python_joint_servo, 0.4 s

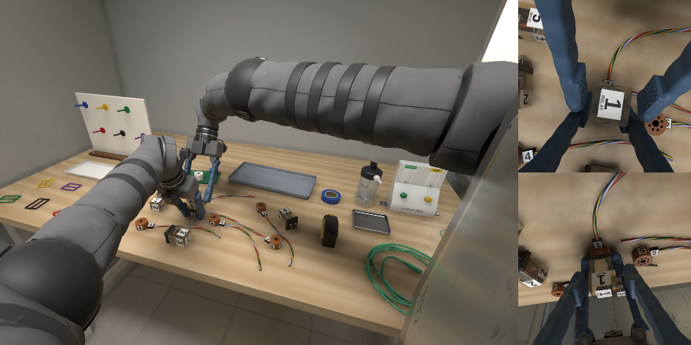R joints 92 -8 126 45 42 115 -5, 637 -228 885, -21 48 -85, -92 -40 0, 53. L joints 66 -14 -68 42 -142 79 141, 632 -209 838, 16 -37 -91, -92 -40 0, 30. Camera 127 107 1292, 56 -67 -49, -76 -65 2
right.servo_j([1.607, -0.140, 2.197, 0.782, 0.725, 2.012, -0.094])
right.gripper.move(0.053)
left.servo_j([1.151, -0.239, -1.184, 0.738, -2.479, 1.381, 2.465])
left.gripper.move(0.030)

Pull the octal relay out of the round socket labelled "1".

right.servo_j([1.607, -0.142, 2.197, 0.786, 0.726, 2.010, -0.095])
right.gripper.move(0.017)
left.servo_j([1.145, -0.245, -1.184, 0.727, -2.477, 1.373, 2.463])
left.gripper.move(0.000)
